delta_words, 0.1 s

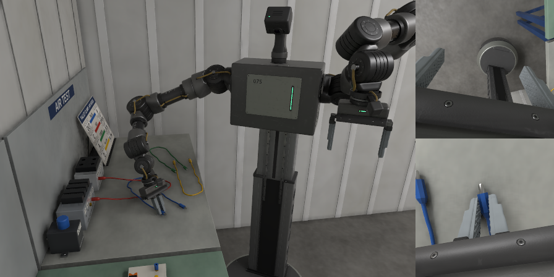R -199 794 1144, 30 92 -24, -63 0 -78, 13. L 378 338 758, 0 100 0, -92 0 38, 110. Base. Camera 1710, 0 38 93, 100 0 0

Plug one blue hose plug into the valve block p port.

R left 3 up 15 cw 3 close 13 L right 0 B500500500
